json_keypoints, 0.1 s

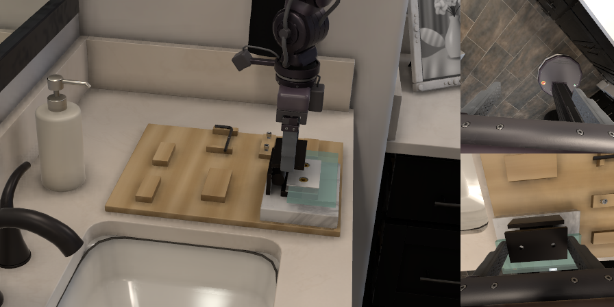R 242 -448 101, 0 0 -100, -63 -78 0, 90. L 343 296 351, 0 0 -100, 0 -100 0, 110. Base. Camera 897 430 697, -46 -74 -49, -86 51 3
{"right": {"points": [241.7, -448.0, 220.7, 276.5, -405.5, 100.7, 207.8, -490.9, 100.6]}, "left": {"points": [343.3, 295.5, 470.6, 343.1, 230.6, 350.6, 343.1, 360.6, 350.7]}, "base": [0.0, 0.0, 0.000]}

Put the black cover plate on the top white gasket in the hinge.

{"right": {"points": [234.2, -442.0, 220.8, 265.9, -403.3, 100.9, 203.5, -480.9, 100.7]}, "left": {"points": [343.3, 295.7, 470.6, 343.0, 230.8, 350.5, 343.0, 360.8, 350.7]}}
